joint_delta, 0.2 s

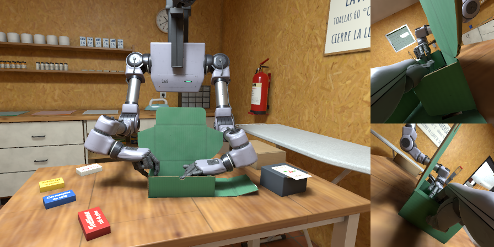R joints 26 1 78 67 -99 -80, 514 -69 51, -2 47 -88, -7 88 47, 12, tips 14 35 123, 22 61 125, 5 61 125, -12 44 58, -28 40 51. L joints 21 3 77 68 -91 -71, 503 86 10, -8 -48 -87, -20 87 -46, 0, tips 52 -97 85, 23 -78 125, 5 -67 126, -13 -67 122, -44 -122 86. Torso joints 458. Base. Camera 1299 66 380, -98 -2 -17, -2 100 2

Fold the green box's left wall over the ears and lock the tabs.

R498479528430481526488t505531486i499483493m500487493r500499499l500499501 L496499491497501499500t501500500i500500500m500502500r500500500l500500500 B500500500
